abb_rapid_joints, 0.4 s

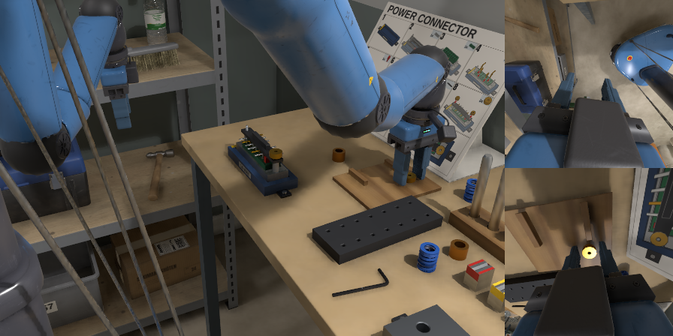R joints -8 36 52 0 -88 -62, 635 -134 24, 1 0 -100, 94 -34 0, 38. L joints 34 -9 129 0 -114 -69, 324 383 105, 9 6 -99, -56 -82 -10, 54. Torso joints 780. Base. Camera -201 -511 545, 62 60 -50, 69 -72 -2
T_ROB_R: MoveAbsJ [-8.4,36.0,52.4,0.0,-88.1,-62.0], vmax, fine, tool0;
T_ROB_R: g_MoveTo 38.0;
T_ROB_L: MoveAbsJ [34.5,-9.3,129.3,0.0,-113.8,-68.9], vmax, fine, tool0;
T_ROB_L: g_MoveTo 53.7;
Set_torso [780.4];
Set_base [0.0,0.0,0.0];

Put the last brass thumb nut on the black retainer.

T_ROB_R: MoveAbsJ [-8.4,36.0,52.5,0.0,-88.1,-62.0], vmax, fine, tool0;
T_ROB_R: g_MoveTo 0.0;
Set_base [-0.1,0.0,0.0];
